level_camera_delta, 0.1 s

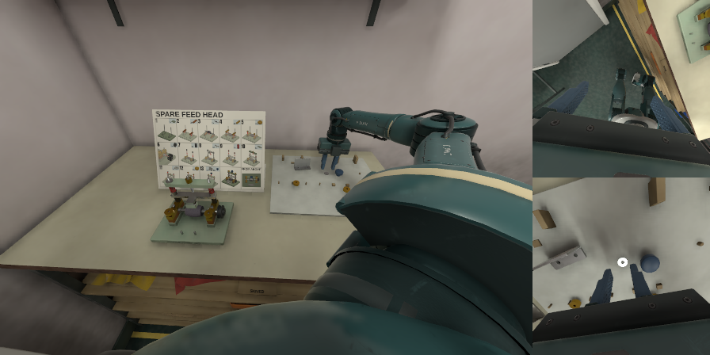R 259 442 601, -1 100 -2, 100 0 -6, 31. L -316 169 1, 0 100 0, 74 0 67, 110. Base. Head -42 40. Camera 1333, 0 64 77, 100 0 0

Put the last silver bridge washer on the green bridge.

R506502502500500500500 L500500500 B500500500 E501500
